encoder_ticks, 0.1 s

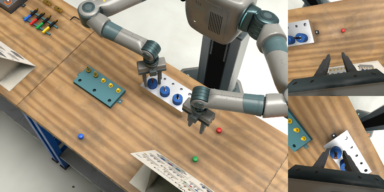R joints 89 29 -93 127 -93 87 -131, 452 -81 89, 0 0 -100, -75 67 0, 56. L joints 105 47 -102 113 -81 85 -115, 552 239 161, 0 1 -100, 0 100 1, 48. Torso joints 739. Base. Camera 1227 569 1701, -37 -34 -86, -62 78 -4
3063,2380,984,3490,990,3039,563,56,3238,2579,888,3339,1121,3018,744,48,739,0,0,2048

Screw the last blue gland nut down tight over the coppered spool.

3059,2378,990,3491,987,3046,769,41,3238,2578,888,3339,1122,3018,744,48,739,0,0,2048
